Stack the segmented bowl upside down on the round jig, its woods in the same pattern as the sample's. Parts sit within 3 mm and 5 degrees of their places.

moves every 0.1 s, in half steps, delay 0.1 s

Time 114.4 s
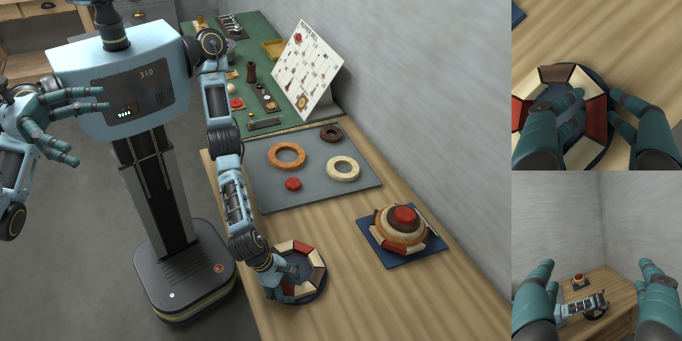C546 R424594367599507487486512402112t519434631i519566631m481566631r481434631e347663371 L517734360551585489457515411035t519526631i519475631m481478630r481522630e472669439

Lm500500499r500500499
Lm500499500r500501500
Lm500498500r500502500
Lm500498501r500503501
Lm500497501r500504502
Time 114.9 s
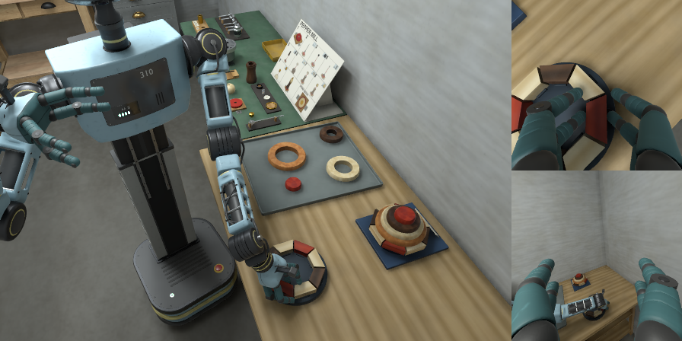C546 R424594367599507487486512402112t519434631i519566631m481566631r481434631e347663371 L517734360551585489456514411038t519527631i519473631m481477630r481523629e472669439

Lm500497501
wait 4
L501498504
hold
hold
L501488504
L501478504
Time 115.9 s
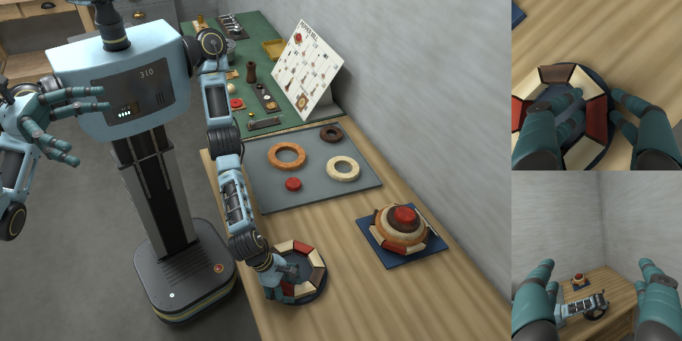C546 R424594367599507487486512402112t519434631i519566631m481566631r481434631e347663371 L517734360551585489456514411038t519527631i519473631m481474631r481527631e472669439

L501466504
L499460510t500502500i500498500m500497500r500502500
L503466534501498504500
L507476568501496509500i500498500
L512488608502494513500
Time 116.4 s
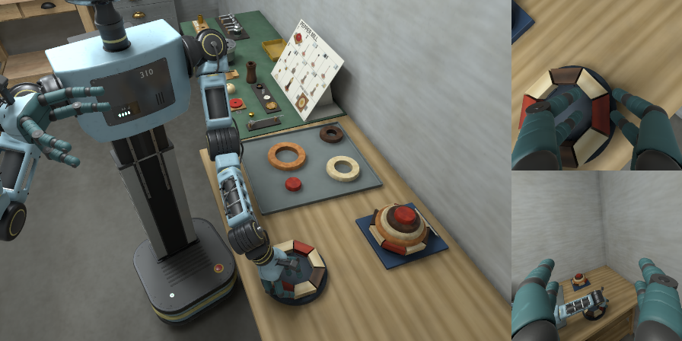C546 R424594367599507487486512402112t519434631i519566631m481566631r481434631e347663371 L517727364549586489457514411041t519529631i519472631m481471631r481529631e471674444

L514492637503494515500
L516496658504492517500e486568613
L516498665504492517500e487558614
L516500665504492517500e487546614
L516502665506494516500
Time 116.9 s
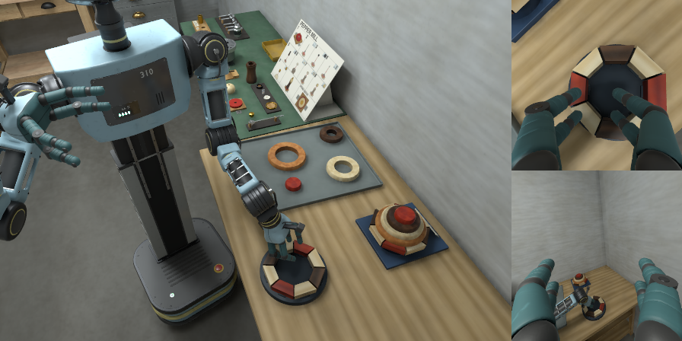C546 R424594368599507487486512402112t519434631i519566631m481566631r481434631e347663371 L519726391540591492459510409041t519529631i519471631m481471631r481529631e468686462

L516502665504494514500
L516504665504494514500
L514504666504494514500
L513502664504494514500e481504604
L513502664504494514500e480496603
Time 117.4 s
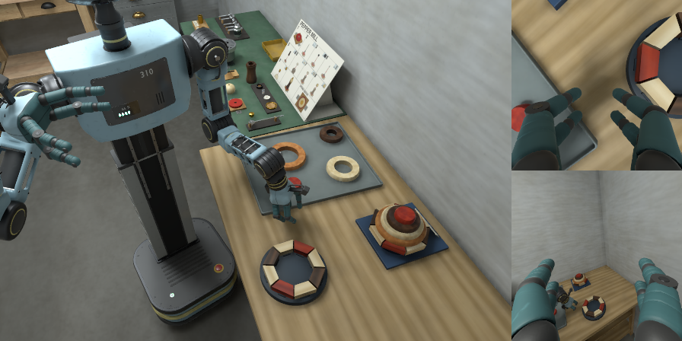C546 R424594368599507487486512402112t519434631i519566631m481566631r481434631e347663371 L522727427530595495462507408041t519529631i519471631m481471631r481529631e462692490

L515502663504494514500e479490598
L516504665503494515500e476484593
L516504665503494515500e474480587
L514504666503494515500e472476581
L513504664503494515500e475472574
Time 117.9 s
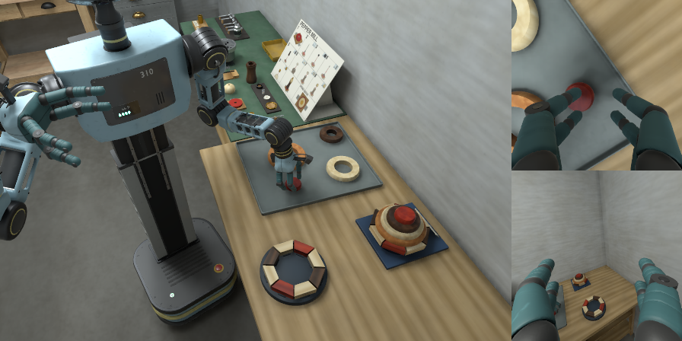C546 R424594368599507487486512402112t519434631i519566631m481566631r481434631e347663371 L525727457521598496464504407041t519529631i519471631m481471631r481529631e457690506

L513506664503494515500
L513506664504494517500
L513508664504494517500
L513508660504494517500
L511506646503494515500
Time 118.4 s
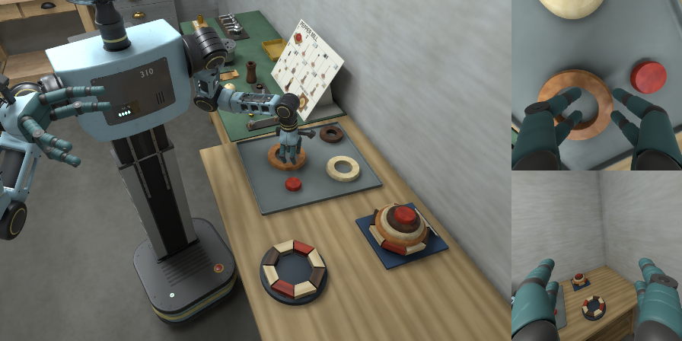C546 R424594368599507487486512402112t519434631i519566631m481566631r481434631e347663371 L528729493508600498468501405041t519529631i519471631m481471631r481529631e452683522

L509506626503496515500
L507504597502496511500
L504504567501498509500e509486525
L502502539
hold
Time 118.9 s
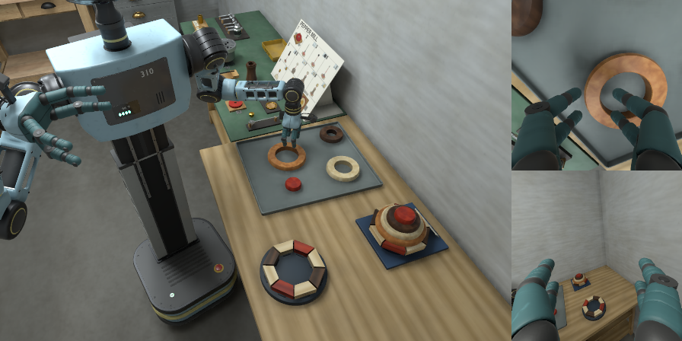C546 R424594368599507487486511402112t519434631i519566631m481566631r481434631e347663371 L529730512501600499470499405041t519529631i519471631m481471631r481529631e454680527

hold
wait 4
L497500499
L496502498
hold
hold
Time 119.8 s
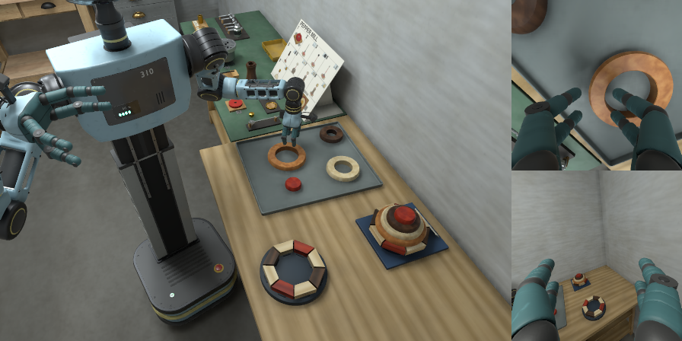C546 R424594368599507487486511402112t519434631i519566631m481566631r481434631e347663371 L529730513500600499470499405041t519529631i519471631m481471631r481529631e454680528

L500500500
hold
hold
L500514500
L499530498503498501500
L499540498
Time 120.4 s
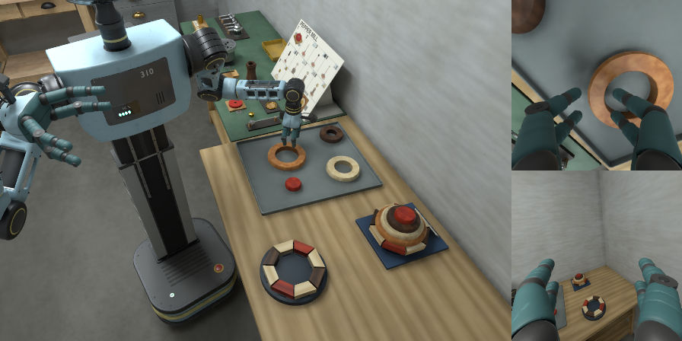C546 R424594368599507487486511402112t519434631i519566631m481566631r481434631e347663371 L529732513500600499470499405041t519529631i519471631m481471631r481529631e454680528

L497540499
L497532499
L498522501
L498512501
hold
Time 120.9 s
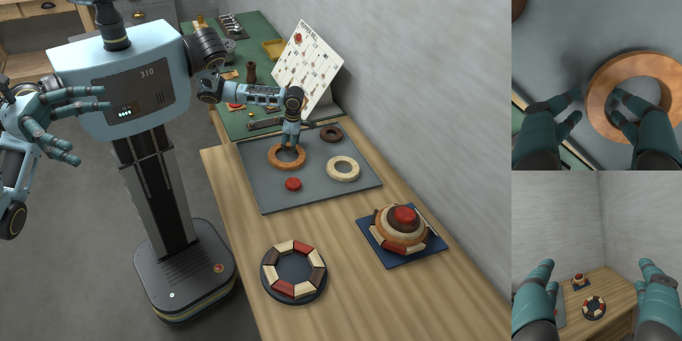C546 R424594368599507487486511402112t519434631i519566631m481566631r481434631e347663371 L529739513500600501471501404041t519529631i519471631m481471631r481529631e454681526

hold
Lt500495500i500505500m500504500r500495500
hold
Lt500495500i500506500m500504500r500495500
Lt500495500i500506500m500504500r500495500
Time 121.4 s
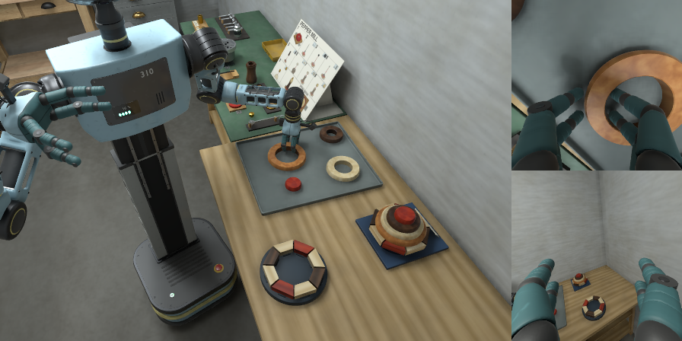C546 R424594368599507487486511402112t519434631i519566631m481566631r481434631e347663371 L529739513500600501471501404033t519525631i519475631m481474631r481525631e454681526

Lt500496500i500504500m500504500r500496500
Lt500501500i500501500m500504501r500497500
Lt500494498i500510497m500507498r500492497
L501502502t500482493i500528488m500525490r500474489
Lt500472487i500540477m500537479r500461478
hold
Lt500476489i500538478m500534481r500465480
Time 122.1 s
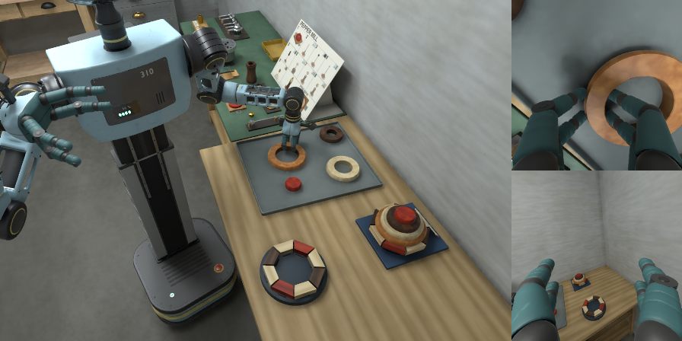C546 R424594368599507487486511402112t519434631i519566631m481566631r481434631e347663371 L529739513500600501471501404024t518520630i519480631m481479630r481519630e454681526

Lt500477490i500536480m500533482r500466481
Li500536481m500533483r500467482
Lt501478491i500535481
L498498501m500532484
L498492501
L498484501
L498472501
L498462501r500468483
L498462501
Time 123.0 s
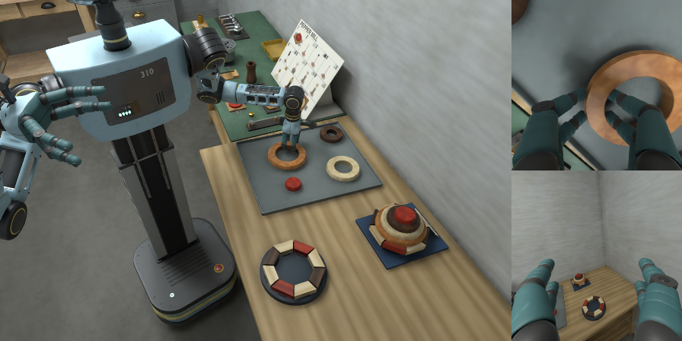C546 R424594368599507487486511402112t519434631i519566631m481566631r481434631e347663371 L529737513500600501471501404025t518520630i519480631m481479630r481519630e454681527

L498468501
hold
hold
hold
hold
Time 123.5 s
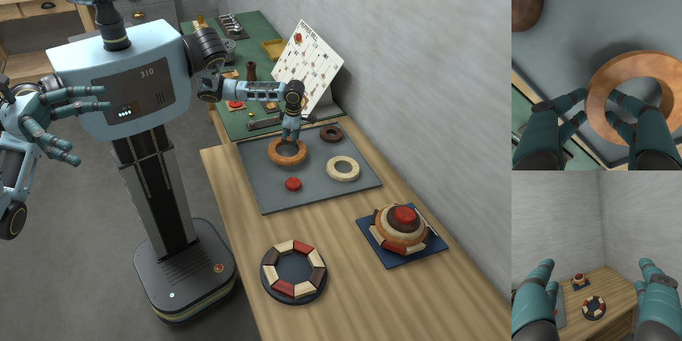C546 R424594368599507487486511402112t519434631i519566631m481566631r481434631e347663371 L529732513500600501471501404025t518520630i519480631m481479630r481519630e454680527

L498486487
L498474468
L498460439
L497452413
L496452382502500499500e540520471
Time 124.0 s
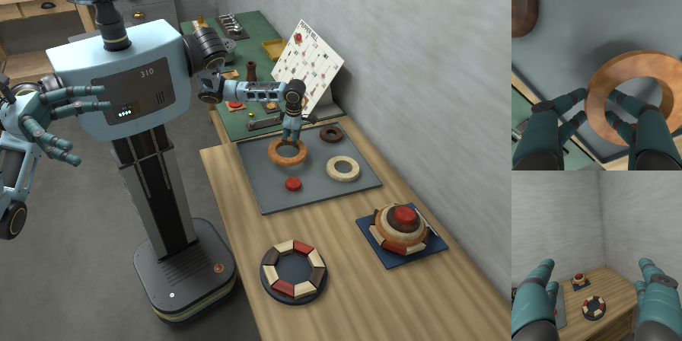C546 R424594368599507487486511402112t519434631i519566631m481566631r481434631e347663371 L529727504500600501471501404025t518520630i519480631m481479630r481519630e456682525

L495458359e552524458
L495472345503500501500
L496482339503500501500
L495490337
L495494335502500499500
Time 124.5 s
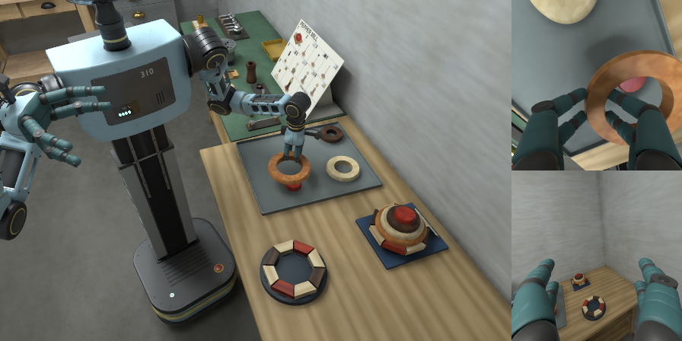C546 R424594368599507487486511402112t519434631i519566631m481566631r481434631e347663371 L528721474500600504471504404025t518520630i519480631m481479630r481519630e468687514

L494498336
L493498334e557510395
L494498336499502498500e555502391
L495500335499502498500e550494385
L495502335502502499500
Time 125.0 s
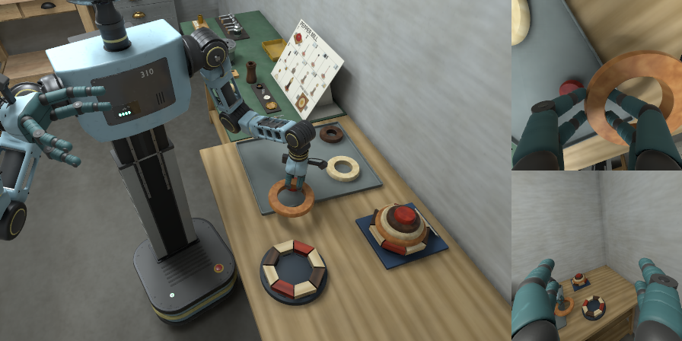C546 R424594368599507487486512402112t519434631i519566631m481566631r481434631e347663371 L527721443501600506471506405025t518520630i519480631m481479630r481519630e477690497

L493504334
L493504334
L492506337499500498500
L495506352499500498500
L495508374
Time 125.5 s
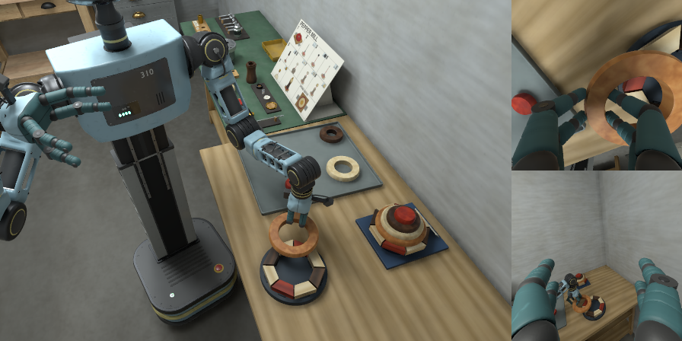C546 R424594367599507486486512402112t519434631i519566631m481566631r481434631e347663371 L527723406501600509471509405025t518520630i519480631m481479630r481519630e486683465

L496506404499500498500
L496506433t501479492r499468483
L496504462
hold
hold
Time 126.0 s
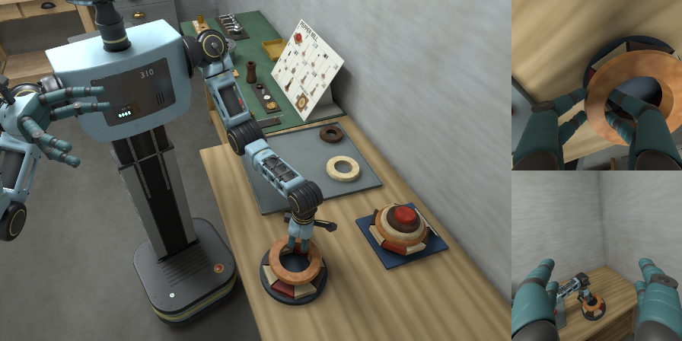C546 R424594368599507487486512402112t519434631i519566631m481566631r481434631e347663371 L526724392502600509471509405025t519521630i519480631m481479630r481519630e487676453

Lt500479492i499534482m499531484r499468483
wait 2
Li499534482m499531484r499469484
Li499534482m499531484r499469484
Li499534482m499531484r499469484
Li499534482m499531484r499469484
hold
L499502503
L498512501500502500500
L500520500
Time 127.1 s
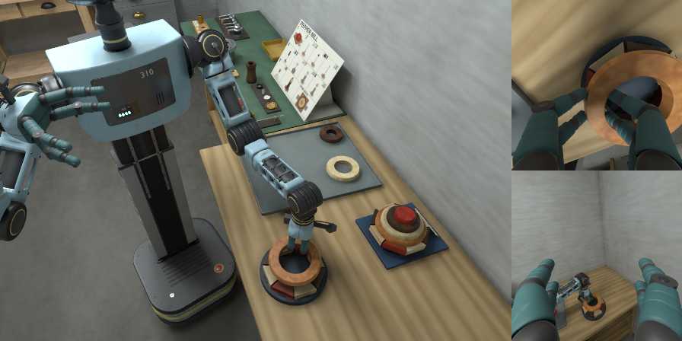C546 R424594368599507487486512402112t519434631i519566631m481566631r481434631e347663371 L526724392502600508471509405025t518521630i519480631m481479630r481519630e487676453

L500522500
L500518500
L498514501
L498510501
L498504497
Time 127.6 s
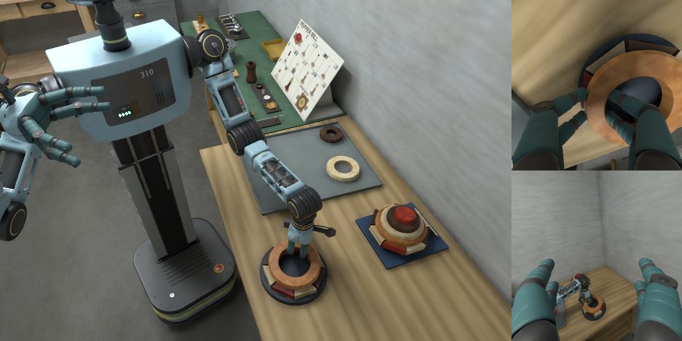C546 R424594368599507487486512402112t519434631i519566631m481566631r481434631e347663371 L526729391502600509470509405025t518521630i519480631m481479630r481519630e487676453

L498506497494500502500
L498514501486500504500
L500518507483500507500
L501514509
Lt500489496i499520492m499518493r499482493
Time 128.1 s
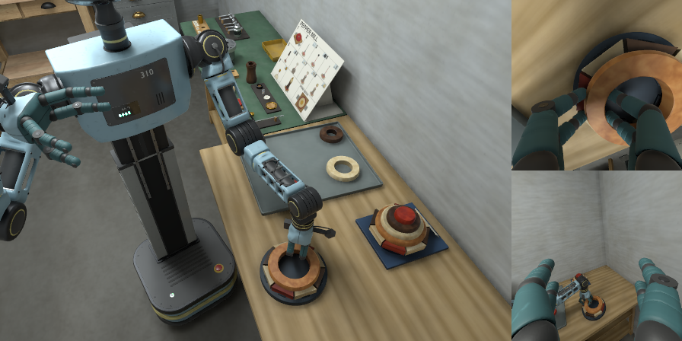C546 R424594368599507487486512402112t519434631i519566631m481566631r481434631e347663371 L526731391500600502470502405025t518521630i519480631m481479630r481519630e486677454

L501502504t500499500i500502500m500502500r500498500
Lt500502500i500498500m500498500r500502500
Lt500503500i500496500m500496500r500504500
Lt500506500i500493500m500494500r500507500
Lt501507500i500492500m500494500r500508500
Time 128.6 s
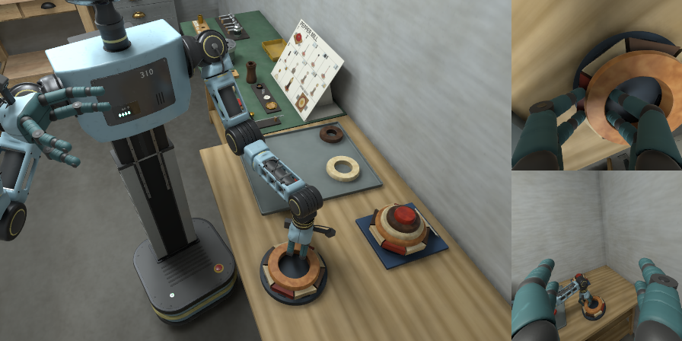C546 R424594368599507487486512402112t519434631i519566631m481566631r481434631e347663371 L526732391499600501470501405033t518525630i519475631m481475631r481524631e486678456

Lt501504500i500494500m500496500r500505500
Lt500501501i500498500
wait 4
L501498504
hold
hold
hold
L499490503
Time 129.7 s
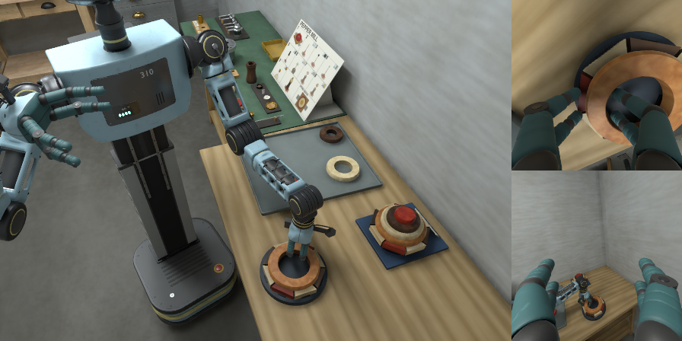C546 R424594368599507487486512402112t519434631i519566631m481566631r481434631e347663371 L526732392499600501470501405042t518529631i519471631m481471631r481529631e486678456

L499480503
L499466503
L502458506t500501500i500499500m500499501r500501500
L514464529e513506520
L530474559e518514541
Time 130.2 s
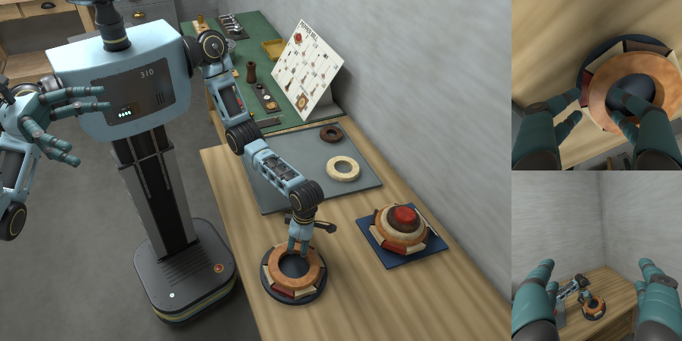C546 R424594367599507487486512402112t519434631i519566631m481566631r481434631e347663371 L527726392499600501470500405043t518529631i519470631m481470631r481529631e486678457

L549486595500500500500
L564490621
L571494638
L575496645
L575498645
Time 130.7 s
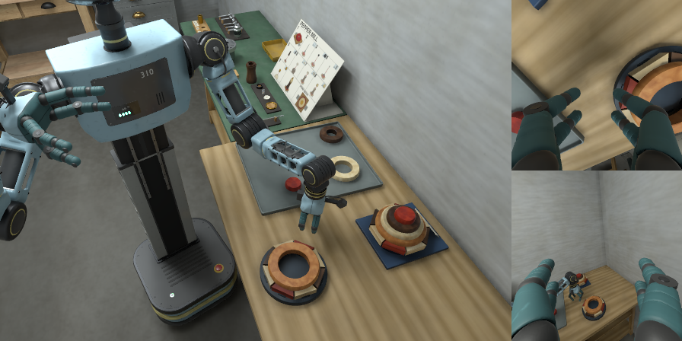C546 R424594368599507487486511402112t519434631i519566631m481566631r481434631e347663371 L539724416499600500470500405043t518530631i519470631m481470631r481530631e490684473

L575500645
L575500645
L575502645e525494584
L574502643e524488580
L574504643e524484575
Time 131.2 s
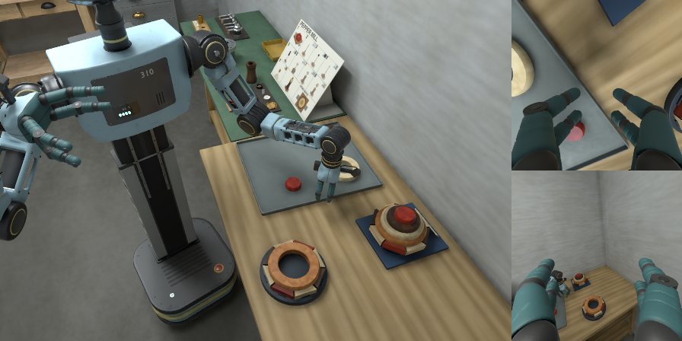C546 R424594368599507487486512402112t519434631i519566631m481566631r481434631e347663371 L553724442499600500470500405043t518530631i519470631m481470631r481530631e493684487

L574506643e521480568
L574508643501500497500e522478562
L574512643e526474557
L572516640e529470550
L566518627
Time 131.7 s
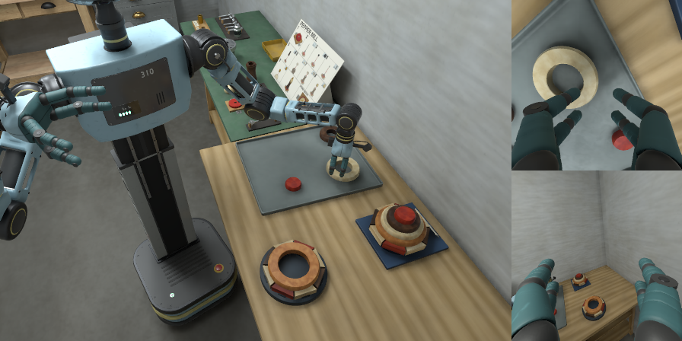C546 R424594368599507487486511402112t519434631i519566631m481566631r481434631e347663371 L569726472500600500470500405043t518530631i519470631m481470631r481530631e498680501

L554520610
L541518583
L527514559
L514508532
L506502516
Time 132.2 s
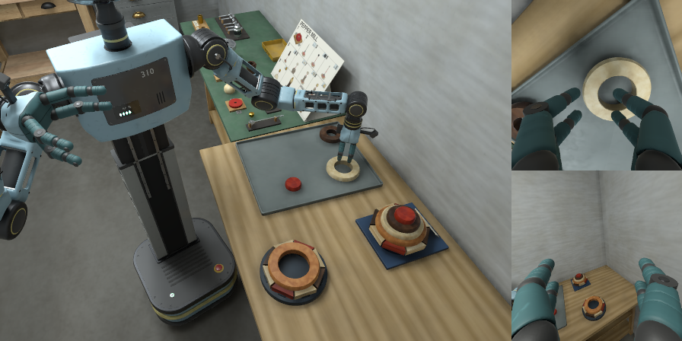C546 R424594368599507487486511402112t519434631i519566631m481566631r481434631e347663371 L579730491500600500470500405043t518530631i519470631m481470631r481530631e504674507

L501500504500498500500
hold
hold
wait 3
L496498501
L494498499
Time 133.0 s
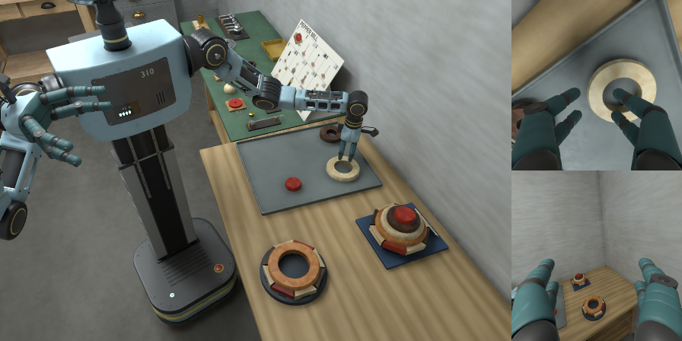C546 R424594368599507487486511402112t519434631i519566631m481566631r481434631e347663371 L579730492500600500471500404043t518530631i519470631m481470631r481530631e504674507

hold
hold
hold
L500514500
L501530502500502500500
L501540502
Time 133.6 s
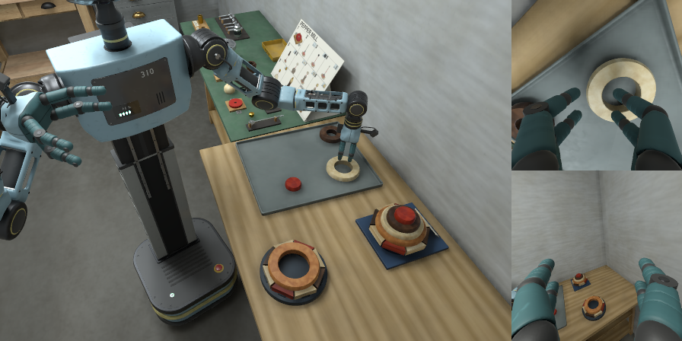C546 R424594368599507487486511402112t519434631i519566631m481566631r481434631e347663371 L579731492500600500471500404043t518530631i519470631m481470631r481530631e504674507

L498538501
L498530501
L497522499501500497500t500495500i500505500m500506500r500495500
L498512501
L498506501t500495500i500505500m500506500r500495500
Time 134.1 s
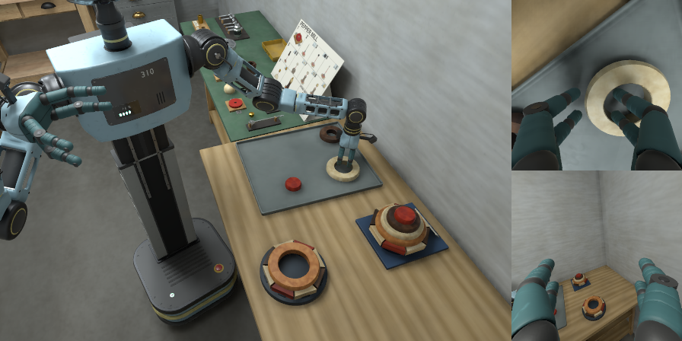C546 R424594368599507487486511402112t519434631i519566631m481566631r481434631e347663371 L579739492500600500470500405039t518527631i519472631m481473632r481528631e504675505

Lt500495500i500505500m500505500r500495500
Lt500499500i500501500m500502500r500499500
Lt500489496i500516495m500517494r500485495
Lt500482493i500527489m500528488r500473489
Lt500482493i500527488m500529487r500472488
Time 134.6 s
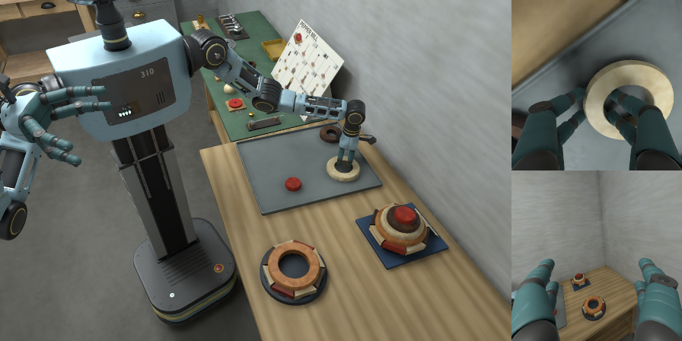C546 R424594368599507487486511402112t519434631i519566631m481566631r481434631e347663371 L579739492500600500470500405028t518522631i519478631m481478631r481523631e504675505

Lt501485495i500523491m500526489r500475490
L497490499t501486495i500521492m500524490r500477491
L497482499t501487496i500519493m500522491r500479492
L498470501t501488496i500518493m500521491r500480492
L497462502i500518494m500520492r500480493
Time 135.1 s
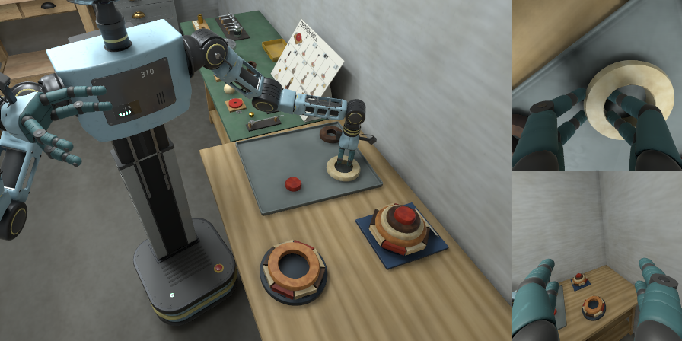C546 R424594368599507487486511402112t519434631i519566631m481566631r481434631e347663371 L579738492500600500470500405025t518520630i519479630m481479631r481521630e504675506

L497462502t501489496i500517494r500481493
L496468501t501488496i500518493r500480492
L497480499t501487495i500521492m500523490r500477491
Lt501485494i500523490m500526488r500475489
Li500524490
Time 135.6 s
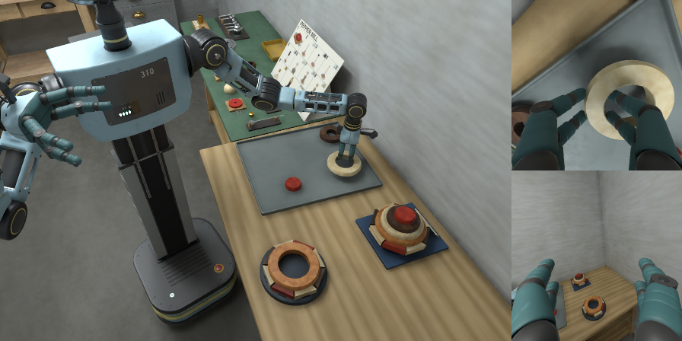C546 R424594368599507487486511402112t519434631i519566631m481566631r481434631e347663371 L579732492501600500470501405025t518520630i519479630m481479631r481521630e504674507

Lt501485495r500474489
Lm500527488
hold
L495490496
L490476485m500526488r500475489
L481458467
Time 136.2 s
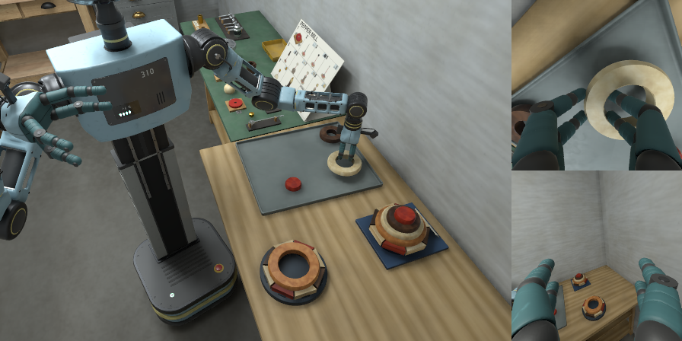C546 R424594368599507487486511402112t519434631i519566631m481566631r481434631e347663371 L579731491500600500470500405025t518520630i519479630m481480631r481521630e504674507

L468442445
L454434420503500501500t501486495i500523491m500525489
L440436396
L432446377503500501500e486520461
L426464364503500501500e487520451
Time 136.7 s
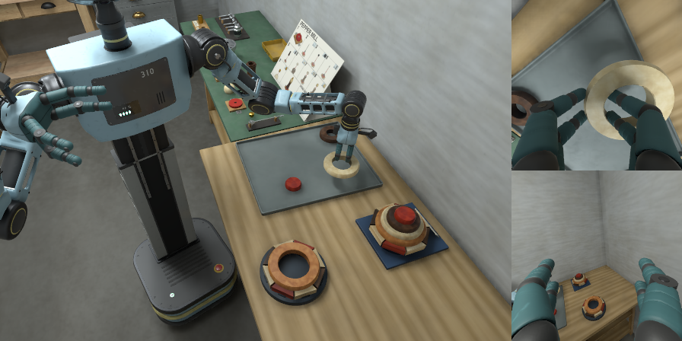C546 R424594368599507487486511402112t519434631i519566631m481566631r481434631e347663371 L571720477501600502470502405025t518520630i519479630m481480631r481521630e501677505

L423480359
L422490357503500501500
L421496356
L421496356502500499500
L421498356
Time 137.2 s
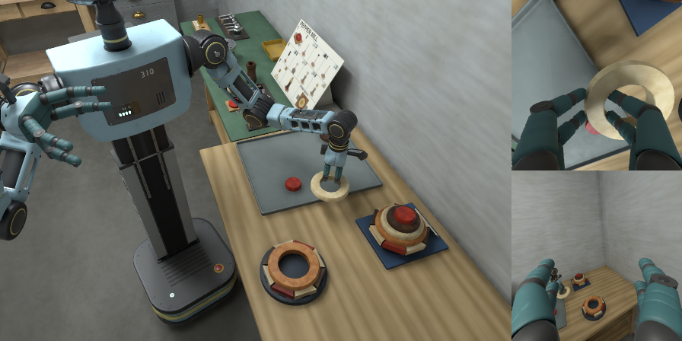C546 R424594368599507487486511402112t519434631i519566631m481566631r481434631e347663371 L556717448501600505470505405025t518520630i519479630m481480631r481521630e498681493

L421498356502500499500
L422502357
L422502357503500501500
L422504357e482482404
L422506357502500499500e481474402
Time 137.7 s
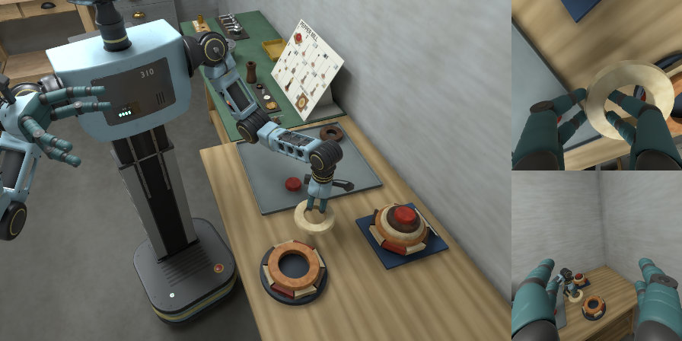C546 R424594368599507487486512402112t519434631i519566631m481566631r481434631e347663371 L539718415501600508470508405025t518520630i519479630m481480631r481521630e493681470

L426508367502500499500
L436508382
L447508406
L461508430499500498500
L474506457
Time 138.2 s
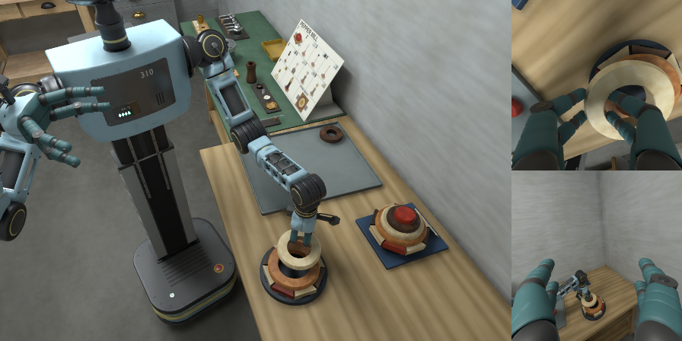C546 R424594367599507487486512402112t519434631i519566631m481566631r481434631e347663371 L526720391502600509470510405025t518520630i519479630m481480631r481521630e489675453

hold
hold
hold
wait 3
L501500504
hold
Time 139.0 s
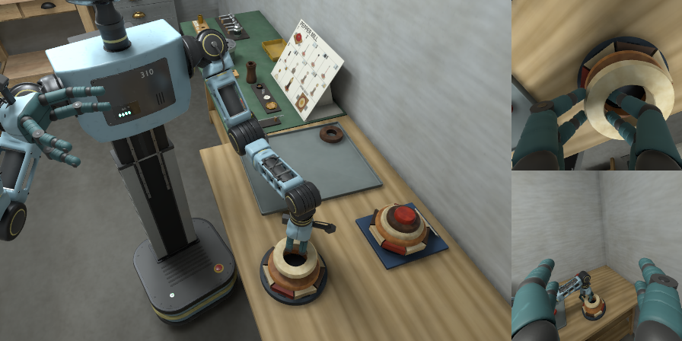C546 R424594368599507487486512402112t519434631i519566631m481566631r481434631e347663371 L525720389503600509470509405025t518520630i519479630m481480631r481521630e488674452

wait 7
L500508500
L498518497500500500500
L498522497
L497520499
L498514501500500500500
